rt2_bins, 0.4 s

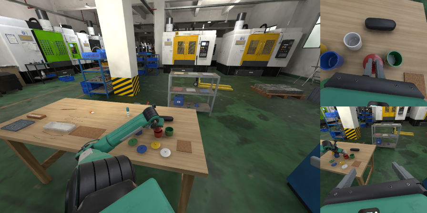R 531 -18 355, 45 81 -37, 89 -44 13, 110. L 427 598 88, 43 40 -81, 68 -74 0, 10. Camera 105 78 566, 49 74 -46, 83 -56 0

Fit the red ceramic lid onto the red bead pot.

0 128 128 128 128 128 128 0 131 124 123 128 128 128 255
